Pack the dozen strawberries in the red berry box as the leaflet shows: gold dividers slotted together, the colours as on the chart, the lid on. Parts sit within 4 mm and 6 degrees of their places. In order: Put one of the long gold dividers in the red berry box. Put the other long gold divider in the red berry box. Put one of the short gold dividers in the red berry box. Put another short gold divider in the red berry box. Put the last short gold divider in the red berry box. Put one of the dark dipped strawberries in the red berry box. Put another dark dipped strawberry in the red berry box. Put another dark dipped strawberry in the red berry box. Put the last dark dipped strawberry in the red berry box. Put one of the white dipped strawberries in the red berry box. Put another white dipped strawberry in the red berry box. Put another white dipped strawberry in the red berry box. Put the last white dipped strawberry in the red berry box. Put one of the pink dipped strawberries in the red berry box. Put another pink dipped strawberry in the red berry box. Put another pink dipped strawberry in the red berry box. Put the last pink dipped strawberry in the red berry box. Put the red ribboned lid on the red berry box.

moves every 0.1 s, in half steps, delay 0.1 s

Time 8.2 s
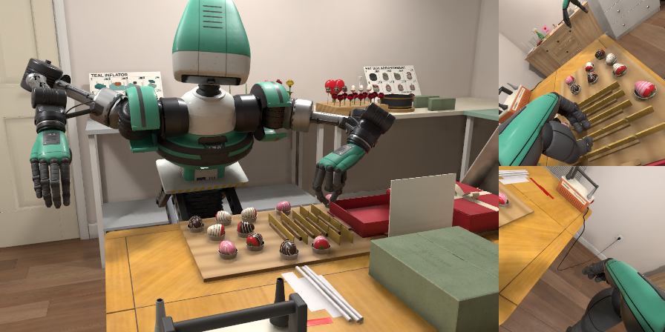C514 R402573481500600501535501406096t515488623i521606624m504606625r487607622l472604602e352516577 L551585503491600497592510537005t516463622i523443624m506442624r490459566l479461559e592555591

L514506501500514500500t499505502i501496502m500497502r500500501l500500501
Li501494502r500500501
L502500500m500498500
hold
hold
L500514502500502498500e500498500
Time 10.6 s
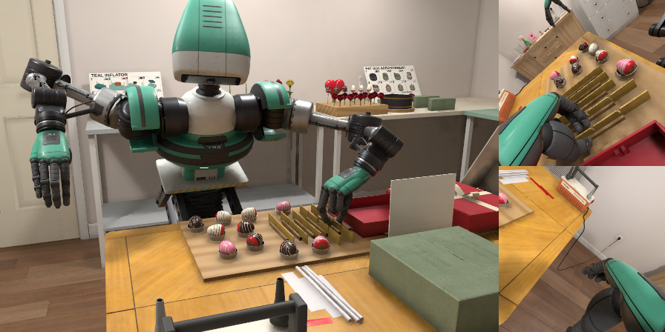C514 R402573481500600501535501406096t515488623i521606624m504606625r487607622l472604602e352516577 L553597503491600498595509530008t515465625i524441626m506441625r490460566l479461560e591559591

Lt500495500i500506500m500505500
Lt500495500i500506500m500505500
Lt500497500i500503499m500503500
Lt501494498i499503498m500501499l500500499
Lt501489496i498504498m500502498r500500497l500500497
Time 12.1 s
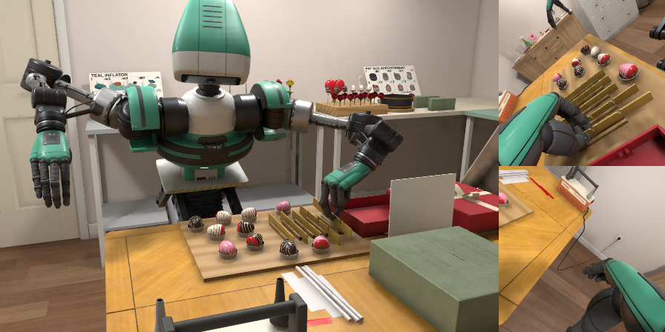C514 R402573481500600501535501406096t515488623i521606624m504606625r487607622l472604602e352516577 L553591503491600498595509531000t515459624i524447625m506446624r491460558l479460553e592557591

L536446525498458500500
L549468532498442500500t502489496r500498499l500499499e522472589
L553492536498434498500
L555498537498430498500
L555498537498432498500
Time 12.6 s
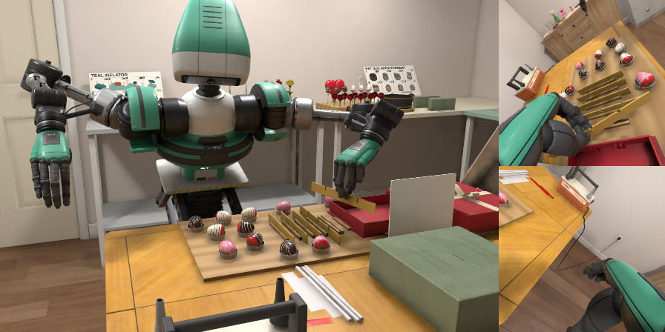C514 R402573481500600501535501406096t515488623i521606624m504606625r487607622l472604602e352517577 L563583510495600493573509568000t515459624i524447626m506446624r490458556l478458551e596551612

L555498537498432498500
L553498538498432498500
L553498538500432498500
L553498536500432498500
L553500536500432498500
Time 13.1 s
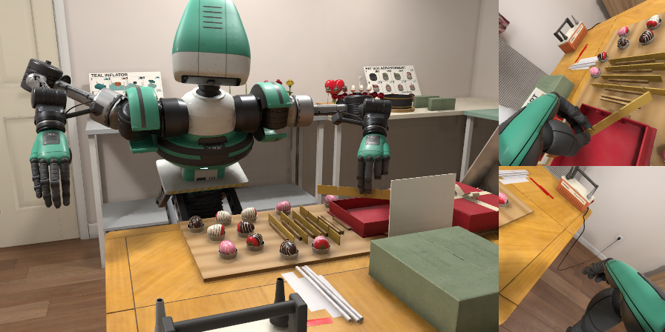C514 R402573481500600501535501406096t515488623i521606624m504606625r487607622l472604602e352517577 L578583519501600491521509597000t515459624i524447626m506446624r490458556l478458551e593546631

L551500532500436498500
L545504528502444498500
L534508521502456498500
L521514514502472498500
L509514507500486498500
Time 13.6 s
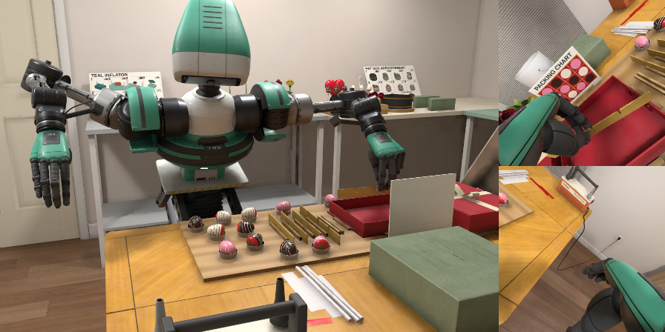C514 R402573481500600501535501406096t515488623i521606624m504606625r487607622l472604602e352517577 L589584526507599493473509596000t515459624i524447626m506446624r490458556l478458551e591544637

hold
L500502500
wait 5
L500500500
hold
hold
L500502500502494500500
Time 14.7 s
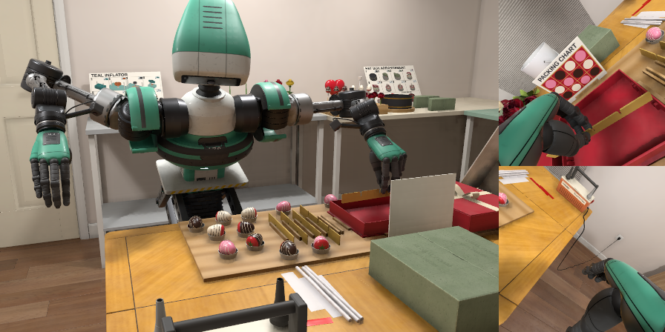C514 R402573481500600501535501406096t515488623i521606624m504606625r487607622l472604602e352517577 L590586526508599493470509595000t515459624i524447626m506446624r490458556l478458551e591544638

L498502500504490500500
L498506500
L500510500
L500514500
L498512500
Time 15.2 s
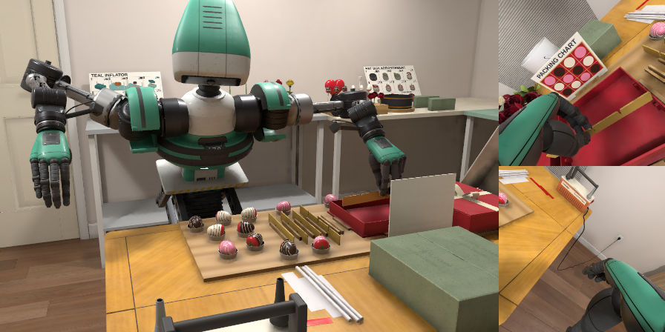C514 R402573481500600501535501406096t515488623i521606624m504606625r487607622l472604602e352517577 L589588526509600495466507594000t515459624i524447626m506446624r490458556l478458551e592545636

L496512498
L494510499
L496512500500500502500
L500516502498500504500i498507497m500504499r500499500
L504522502497500506500
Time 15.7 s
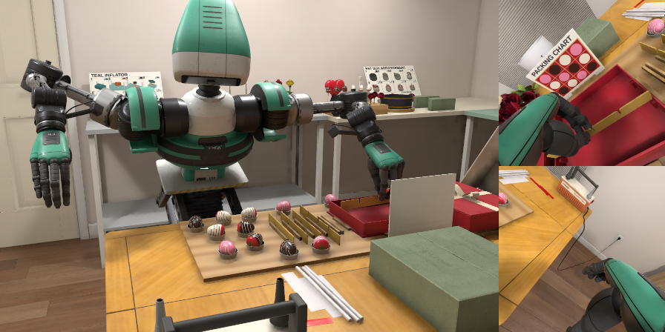C514 R402573481500600501535501406096t515488623i521606624m504606625r487607622l472604602e352517577 L589591526507600495466507594000t515459624i524447626m506446625r490457556l478458551e592545636

L504526502497500506500
L504528502
L502526500500500502500
L500518502
hold
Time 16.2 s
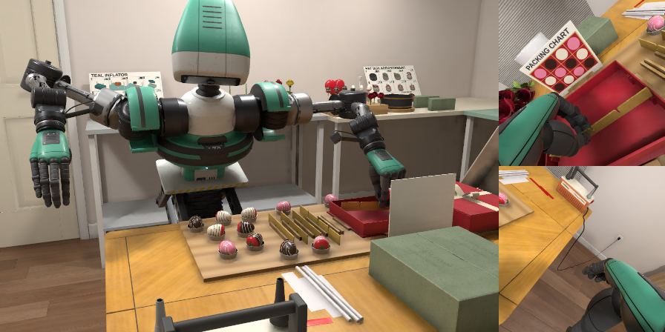C514 R402573481500600501535500406096t515488623i521606624m504606625r487607622l472604602e352517577 L589595526504600493465508593000t514459624i523447625m506446625r490457556l478458551e591545637

hold
L500516500
hold
L500508500
L500494500
L500480500
L500464500
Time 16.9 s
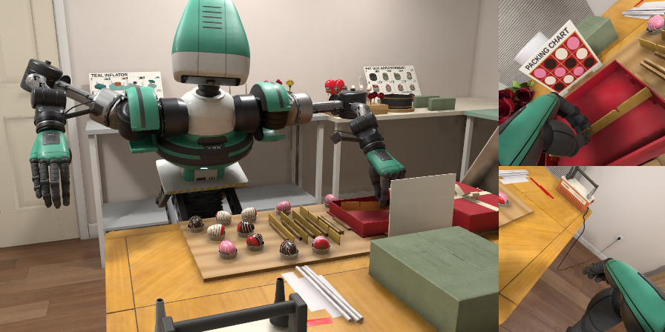C514 R402573481500600501535501406096t515488623i521606624m504606625r487607622l472604602e352517577 L589595526504600494465507594000t515459624i523447625m506446625r490457556l478458551e591545637

L500458502499500494500
L498466500501500484500
L496478500504498478500
L496488498504498480500
L498494500501500486500
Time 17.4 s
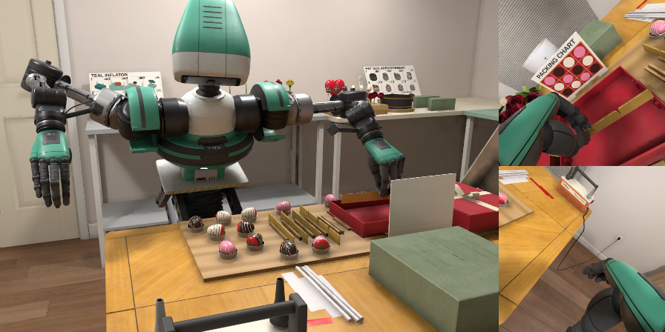C514 R402573481500600501535501406096t515488623i521606624m504606625r487607622l472604602e352517577 L589587526515599495466509593000t515459624i523447625m506445625r490457556l478458551e592545635

hold
L500500502500500498500
hold
Li499506498m499505497
hold
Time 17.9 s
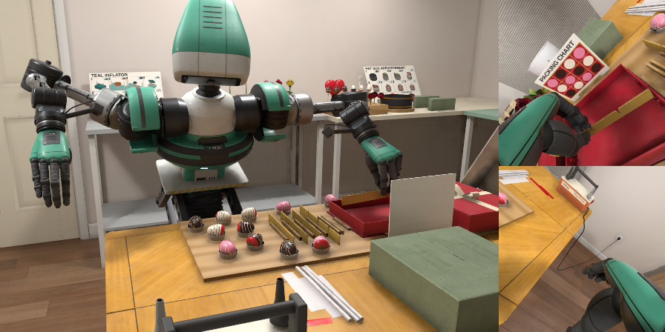C514 R402573481500600501535501406096t515488623i521606624m504606625r487607622l472604602e352517577 L589587526519598495466511593000t515459624i523447625m506445625r490457556l478458551e592545635

L500502498502498502500
L500506498502494502500
L500510498
L498512500
L496512500
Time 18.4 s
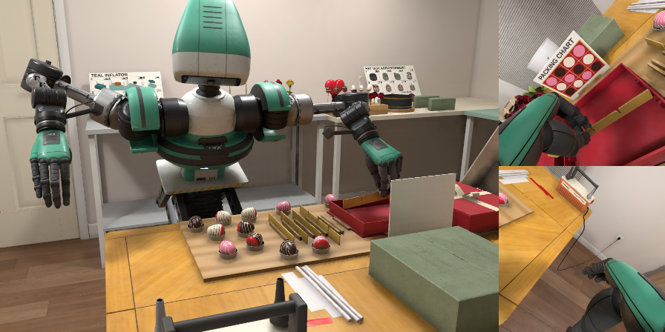C514 R402573481500600501535501406096t515488623i521606624m504606625r487607622l472604602e352517577 L589588526518598497463510593000t515459624i524447626m506446625r490457556l478458551e593546634

L494510499
L496512498498500502500
L500516500497500506500
L504522502497500508500
L504526502499500508500
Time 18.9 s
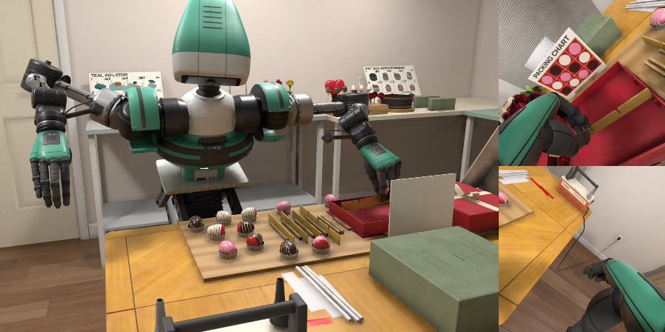C514 R402573481500600501535501406096t515488623i521606624m504606625r487607622l472604602e352517577 L589592526516599495463510592000t515459624i524447626m506445625r490457556l478458551e592546635

L502528502
L500526502
L500518502t501490497
hold
hold
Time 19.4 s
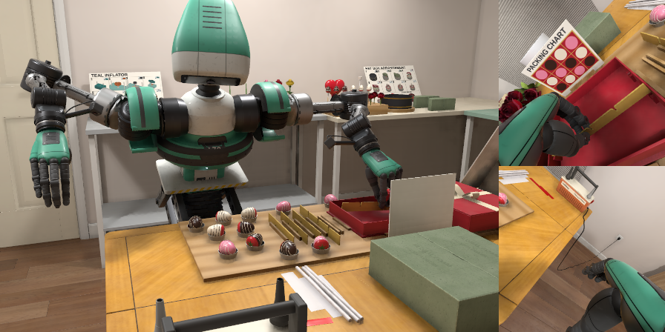C514 R402573481500600501535501406096t515488623i521606624m504606625r487607622l472604602e352517577 L589596526514599494463510592000t514458624i524447626m506446625r490457556l478458551e592545635

L500502500
L500486502
L500472500500500500500
L500458500500500498500
L498462500503502490500
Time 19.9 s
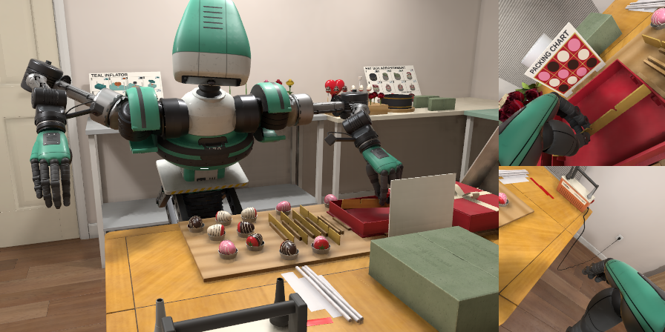C514 R402573481500600501535501406096t515488623i521606624m504606625r487607622l472604602e352517577 L589591526514599495463510592000t514459624i524447626m506445625r490457556l478458551e592545635

L498470500506502481500
L498484500508502479500
L500490500507502483500
hold
L498498502500500496500
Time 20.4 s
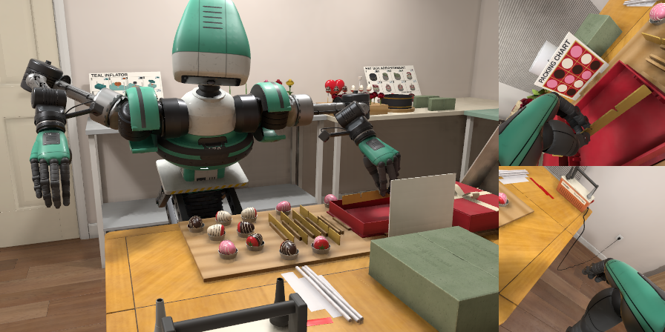C514 R402573481500600501535501406096t515488623i521606624m504606625r487607622l472604602e352517577 L589587526527596500466510593000t514459624i524447626m506445625r490457556l478458551e593546632

hold
L500500500
hold
L500504500
L500508498502498502500
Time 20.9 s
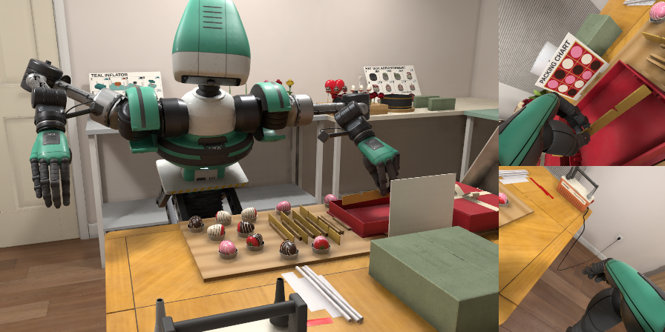C514 R402573481500600501535501406096t515488623i521606624m504606625r487607622l472604602e352517577 L589587526527596499466511593000t514459624i524447626m506445625r490457556l478458551e593546632

L500512498
L500512498
L498512500
L494510499
L494512499498500502500
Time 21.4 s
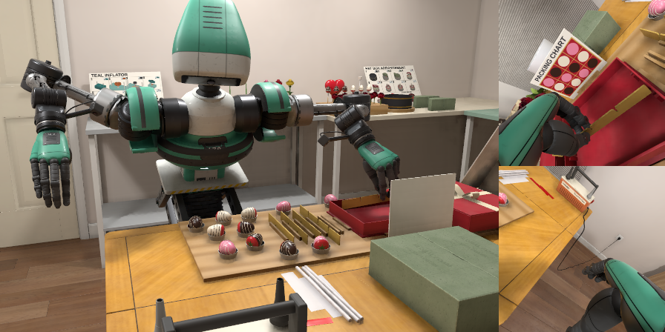C514 R402573481500600501535501406096t515488623i521606624m504606625r487607622l472604602e352517577 L589590526527596500465509593000t514459624i524447626m506445625r490457556l478458551e593547631

L498514500498500504500
L502520502499500506500t503490496i498507497
L502524502499500508500
L502528502499500506500
L502526502498500504500
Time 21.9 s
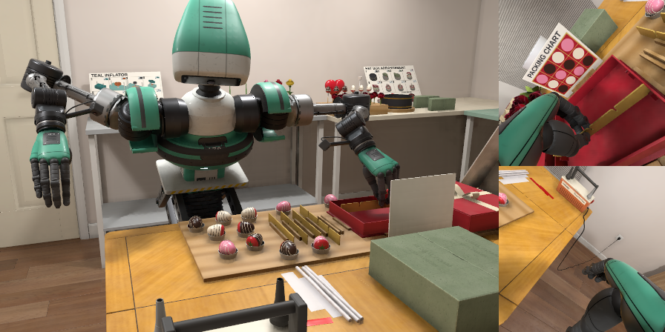C514 R402573481500600501535501406096t515488623i521606624m504606625r487607622l472604602e352517577 L589595526522598499464509593000t514459624i523447625m506446625r490457556l478458551e593547632

L502520500
L500510500
L500504500
hold
hold
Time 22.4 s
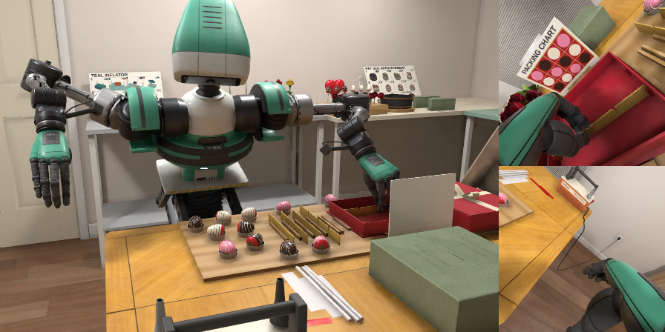C514 R402573481500600501535501406096t515488623i521606624m504606625r487607622l472604602e352517577 L589598526521598498464509593000t514459624i523447625m506446624r490457556l478458551e593547632

L500502500t501495498i499503499m500502499
L500500500t500500501i500500501m500500501
Lt500501500i500499500m500499500
Lt500501500i500498500m500498500
Lt500502499i500498499m500498499
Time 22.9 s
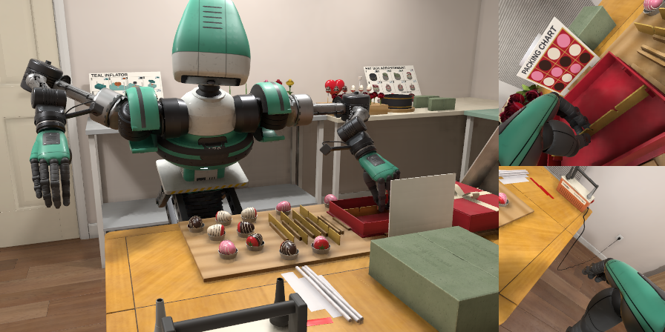C514 R402573481500600501535501406096t515488623i521606624m504606625r487607622l472604602e352517577 L589598526521598499464509593001t514461624i523446626m506444625r490457556l478458551e593547632

L500498500t500503500i500497500m500497500
L500482502t501506500i500494500m500495500r500502503l500501503
L498464500500504500500r500503504
L483448491498520502500r500502507l501502506
L466446481498538504500m501499501l500501504
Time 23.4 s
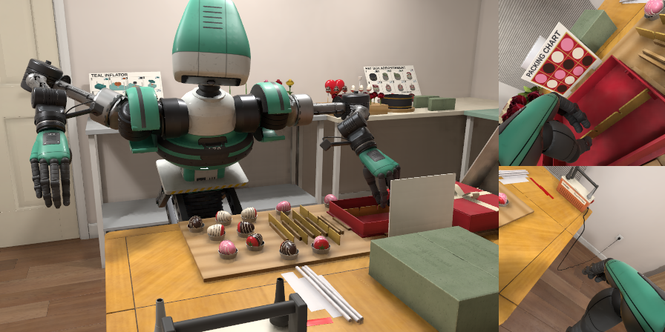C514 R402573481500600501535501406096t515488623i521606624m504606625r487607622l472604602e352517577 L588592525520598497469509595012t515467624i523440625m506439625r490460561l478460554e593546633

L451462472499552506500r500500504l500500503
L443484467501562508500l500500502
L441498465501566508500r500500502
L441502465501566508500
L443502465501566508500l500500501
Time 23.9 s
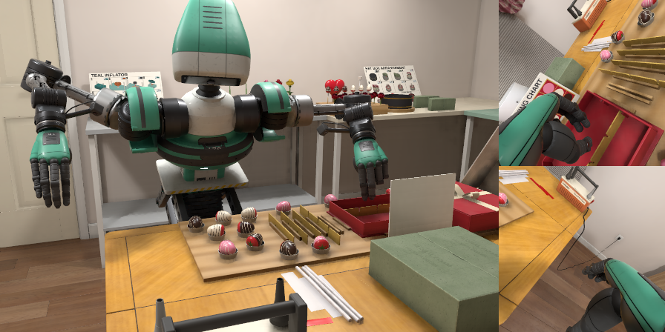C514 R402573481500600501535501406096t515488623i521606624m504606625r487607622l472604602e352517577 L573587517511599489520508598013t515467624i523439625m507438626r490460565l478460558e594548628

L441500463501566510500
L441500463503566508500
L441502463505566508500l501501501
L441502463506568505500e496528406
L441500463506568505500e489524397
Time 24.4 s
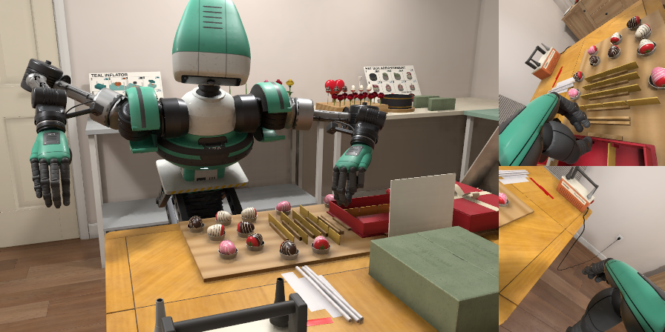C514 R402573481500600501535501406096t515488623i521606624m504606625r487607622l472604602e352517577 L558587508497599490571509570013t515467624i523439625m507439626r490460566l479461560e595556608

L441502463506566505500e481522393
L443510465506560503500
L455530472504546502500
L472550482502530502500
L490554495502514500500
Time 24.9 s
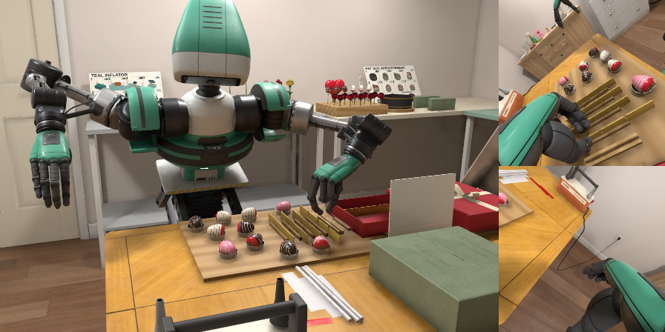C514 R402573481500600501535501406096t515488623i521606624m504606625r487607622l472604602e352517577 L545593500491600497594509532013t515467624i523439625m507439626r490460566l479461560e590561587

L498538500
L500518500
hold
hold
hold
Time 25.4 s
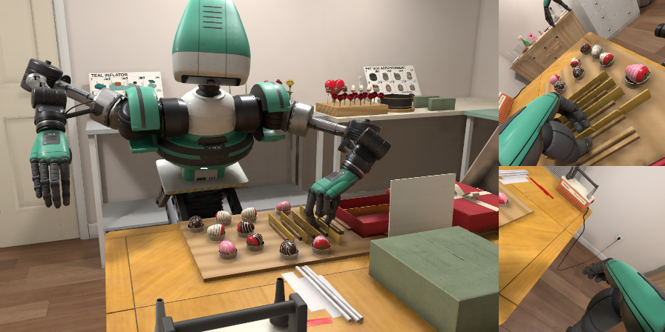C514 R402573481500600501535501406096t515488623i521606624m504606625r487607622l472604602e352517577 L545598500491600498595509530013t515467624i523439625m507439626r490460566l479461560e589563586

Lt500496501i500505500m500506500
hold
Lt500495500i500506500m500506500
Lt500494500i500506500m500506500
Lt500494500i500506500m500501500
Li500503500m500503499
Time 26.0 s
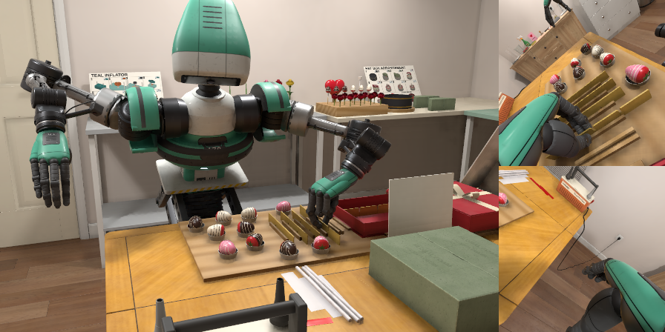C514 R402573481500600501535501406096t515488623i521606624m504606625r487607622l472604602e352517577 L545598500491600498595509530000t515461625i524447626m507445627r490460566l479461560e589563586

Lt501495498i499503498m499505497l500500499
Lt501491496i498505497m499506497r500500497l500500498
Lt502488495i499505497m499506497l501500497
Li499504498m500504498r500500497
Li499503498r500500497l501499497
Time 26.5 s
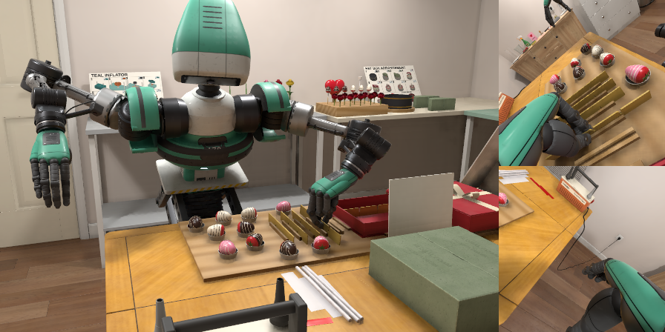C514 R402573481500600501535501406096t515488623i521606624m504606625r487607622l472604602e352517577 L545598500491600498595509530000t515461625i523449626m506448625r490460563l479461557e589563586

L502498502i499503498m500503499r500500497
L502494502
L500488500i500503498r500500497l500500498
L500476500
L500462500
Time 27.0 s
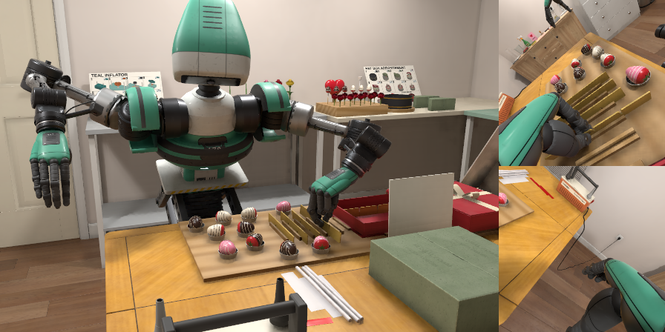C514 R402573481500600501535501406096t515488623i521606624m504606625r487607622l472604602e352517577 L545596500491600498595509530000t515461625i523449626m506448625r491460559l479460553e589563586

L510446503500492500500t501488496i499503498r499499498l500499498
L527436508498474500500e516470529
L547446514498456500500e525468558
L564470519498442500500r500499499l500499499
L572492522498434498500
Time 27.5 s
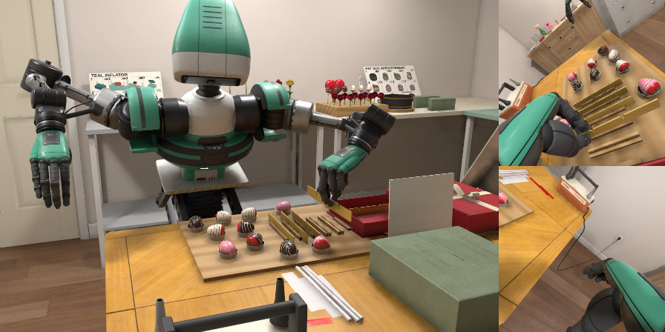C514 R402573481500600501535501406096t515488623i521606624m504606625r487607622l472604602e352517577 L554584503493600495583509555000t514461625i523450625m507447626r490459557l479459552e593557596

L574500522498432498500
L572498522498432498500i500501499r500498499
L572498522500432498500
L572498522500432496500
L572500522500432496500
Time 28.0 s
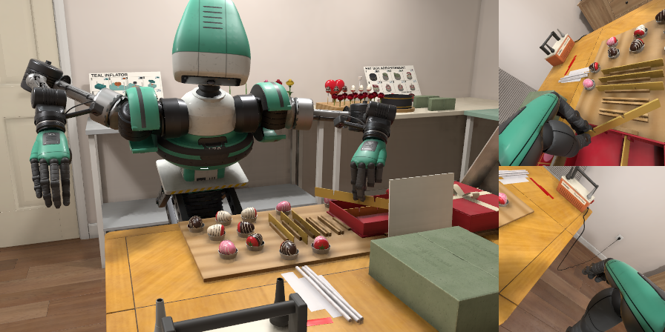C514 R402573481500600501535501406096t515488623i521606624m504606625r487607622l472604602e352517577 L572584508499600492538508592000t514461625i523450625m507447626r490457556l478458551e596552615

L572500520500432496500
L572498520500432498500
L568500518500436498500
L557502515502444498500
L543508512502456498500
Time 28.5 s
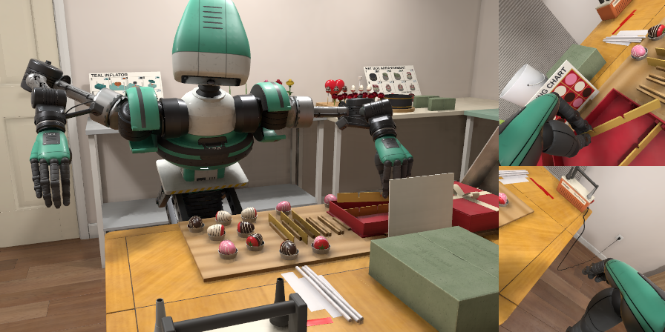C514 R402573481500600501535501406096t515488623i521606624m504606625r487607622l472604602e352517577 L590584513506600493482508598000t514461625i523450625m507447626r490457556l478458551e595549623

L527514508502472498500
L514514505500486498500
hold
hold
hold
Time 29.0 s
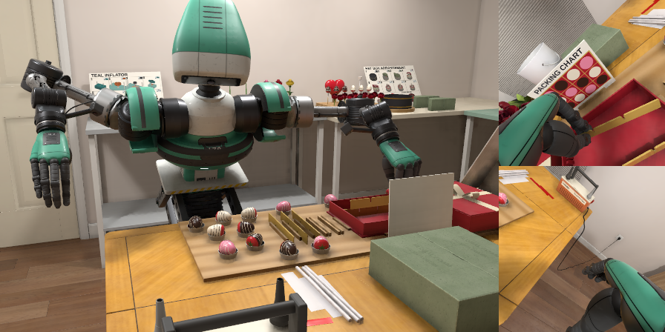C514 R402573481500600501535501406096t515488623i521606624m504606625r487607622l472604602e352517577 L594586514508600494469508595000t514461625i523450625m507447626r490457556l478458551e595549624

L498500498502490500500
L498500496502480500500
L498498496500478498500
L498498496500482498500t503487495i499501498
hold
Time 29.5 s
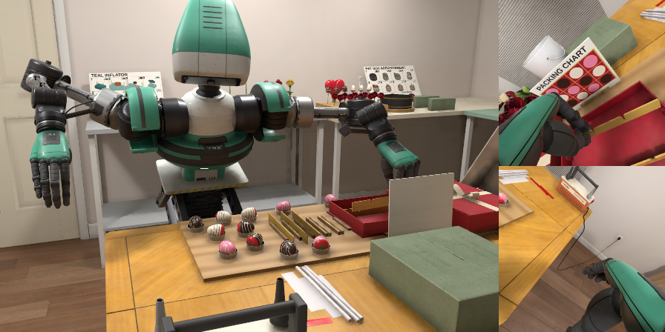C514 R402573481500600501535501406096t515488623i521606624m504606625r487607622l472604602e352517577 L594586513509600496457507590000t514461624i523449626m507447626r490457556l478458551e595550621

L498500500500496500500
L500500500t502490496i499506497m499505497
hold
hold
L498500502500506496500
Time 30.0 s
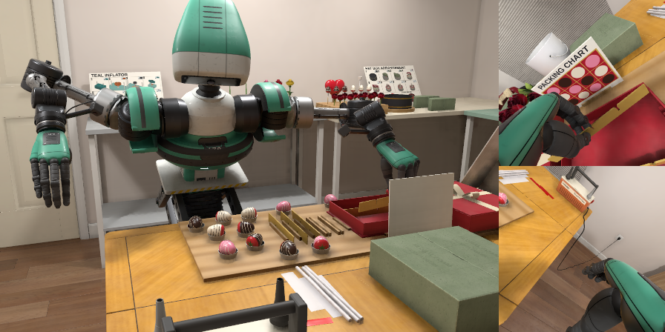C514 R402573481500600501535501406096t515488623i521606624m504606625r487607622l472604602e352517577 L594586513509600496455507589000t515460624i524447625m506447625r490457556l478458551e595551620

L498500502501510490500
L498502504501516484500
L498502502500520482500
L498502504501516486500
L498500502499510490500
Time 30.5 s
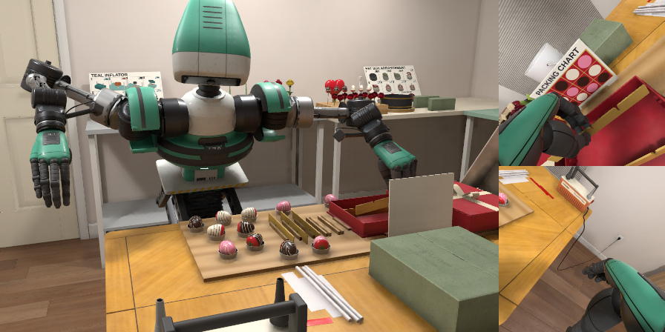C514 R402573481500600501535501406096t515488623i521606624m504606625r487607622l472604602e352517577 L594587513520598495468511594000t515460624i524447625m506447625r490457556l478458551e595550622

L500500502
L500500500500502498500t501490496m500504498
hold
L500498500
hold
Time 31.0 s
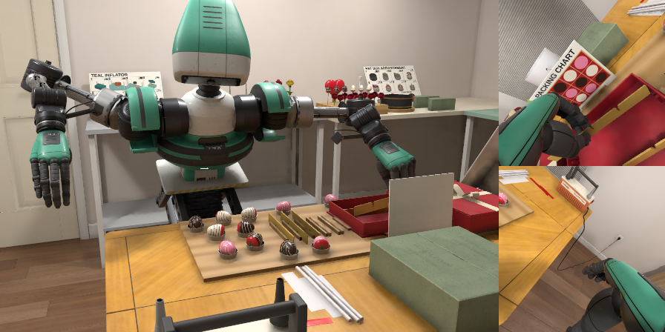C514 R402573481500600501535501406096t515488623i521606624m504606625r487607622l472604602e352517577 L594587513522597494471512595000t515460623i524447625m506447625r490457556l478458551e595550623

L500498500498500502500
L502498500497502506500
L502498502497502508500
L502498502497502508500
L500498500497502506500
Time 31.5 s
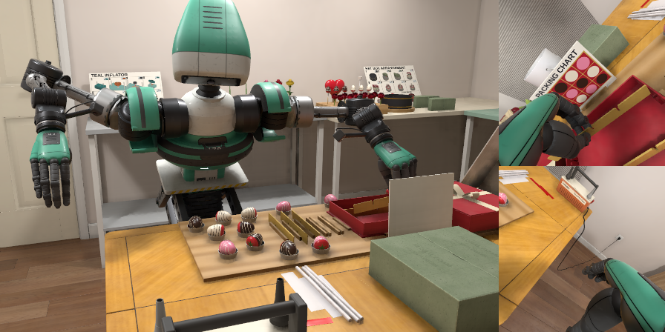C514 R402573481500600501535501406096t515488623i521606624m504606625r487607622l472604602e352517577 L594587513517598492471513595000t515460623i524447625m506447625r490457556l478458551e595549625

L500498500
hold
hold
L498506502
L498510502t500490497
L498514500502500502500
